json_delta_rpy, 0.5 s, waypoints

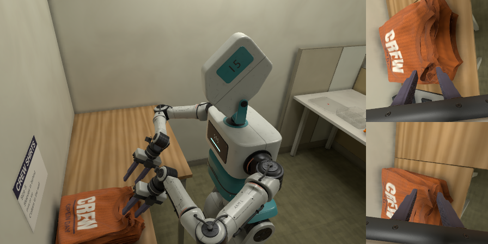R 507 -135 907, 59 0 -81, -81 0 -59, 52. L 530 55 907, 58 -14 -80, -81 0 -59, 48. Base. Camera 532 766 1771, -25 -82 -52, -96 28 2

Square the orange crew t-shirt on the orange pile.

{"right": {"position": {"x": 36.4, "y": 2.3, "z": 37.2}, "rotation": {"roll": 0.0, "pitch": 13.8, "yaw": 0.1}, "grip": 0.34}, "left": {"position": {"x": 34.2, "y": -1.9, "z": 37.5}, "rotation": {"roll": 1.6, "pitch": 13.5, "yaw": 1.0}, "grip": 0.34}, "base": {"forward": -0.1, "left": 0.0, "turn_left": 0.0}}
